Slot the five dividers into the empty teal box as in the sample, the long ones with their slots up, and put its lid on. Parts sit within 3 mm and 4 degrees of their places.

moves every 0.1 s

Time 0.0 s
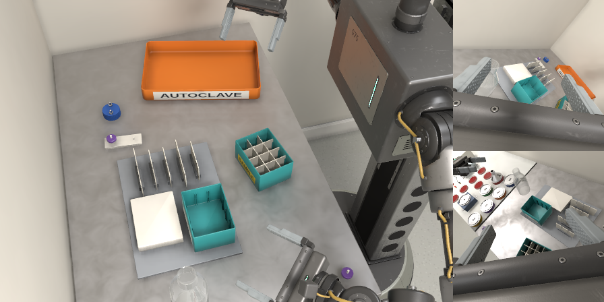C552 R512691478470558425410508543110e532634591 L514722361419517556549469581110e619746335

R500500500500500500460 L500500500500500500460
R495499499500499500460 L499503503501499499460
R487497497500498500460 L496508509501498499460
R476506494500494501460 L492515517505494495460
R468523491500490501460 L489521523509489490460
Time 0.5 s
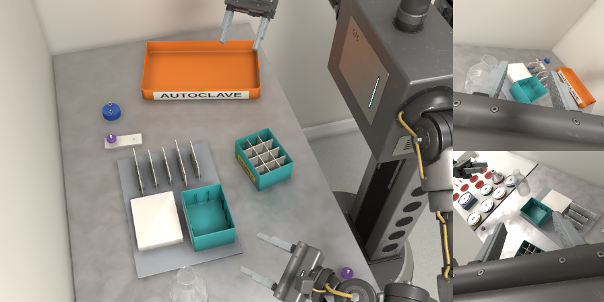C552 R506692477473558423408507538065e528637591 L512726366417519552543463582054e618749336

R463542489500486501460e456541497 L487525527514483485466
R462552489499484502462e456547494 L486526528518479483500
R465557489499483502500e459548492 L487526527520477481500
R468559489499483503500e462549488 L489528527521476480500
R470560489500483503500e466546484 L489528524520477480500
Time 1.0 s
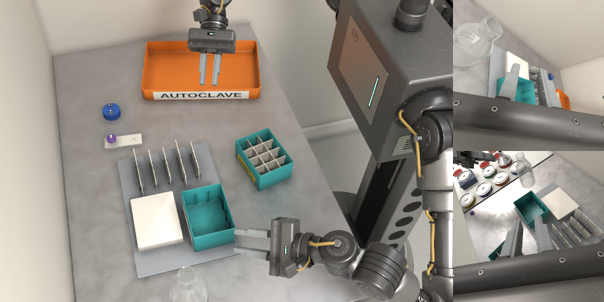C552 R488719470494557418401505511019e508659587 L505740379410533528497431572027e612756340

R471562490500483502500e469544480 L489529523519478480500
R471562490500484502500e472542476 L488528521518479482500e457475489
R473562491499485502500e474540473 L489528520517480483500e454467488
R475564492499485502500e477541470 L491530520516481484500e450465491
R476565492500486502500e479543468 L491530521515482485500e444468499
